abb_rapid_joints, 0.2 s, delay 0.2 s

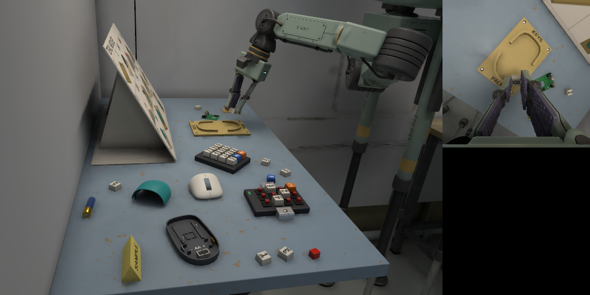R joints -75 107 73 132 84 82 -108, 637 32 71, 33 2 -94, 70 -68 23, 16. Torso joints 573. Base. Camera 843 1054 396, -15 -90 -41, -99 13 7
MoveAbsJ [-75.0,106.6,73.2,132.1,83.8,82.1,-108.4], vmax, fine, tool0;
g_MoveTo 16.1;
Set_torso [573.4];
Set_base [0.0,0.0,0.0];

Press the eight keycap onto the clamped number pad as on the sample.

MoveAbsJ [-88.0,104.5,75.0,126.9,87.1,84.3,-104.4], vmax, fine, tool0;
g_MoveTo 8.3;
Set_torso [574.5];
